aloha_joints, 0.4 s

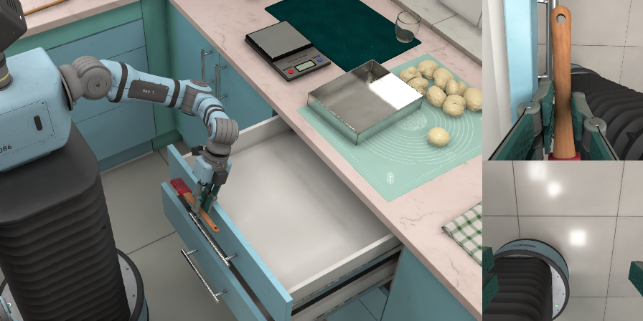R joints 34 0 81 0 -115 0, 454 -213 140, 0 0 -100, 0 -100 0, 120. L joints 14 60 108 84 -101 25, 342 343 251, 7 -35 -93, 4 -94 35, 16. Torso joints 271. Camera 1342 -169 1614, -58 37 -73, 53 85 1
[0.242, 1.045, 1.881, 1.464, -1.770, 0.435, 0.14, 0.590, 0.000, 1.420, 0.001, -2.010, 0.000, 1.00, 0.271]

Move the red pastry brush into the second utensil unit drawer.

[0.230, 1.191, 1.587, 1.461, -1.728, 0.125, 0.00, 0.591, -0.004, 1.420, -0.005, -2.011, 0.000, 1.00, 0.271]
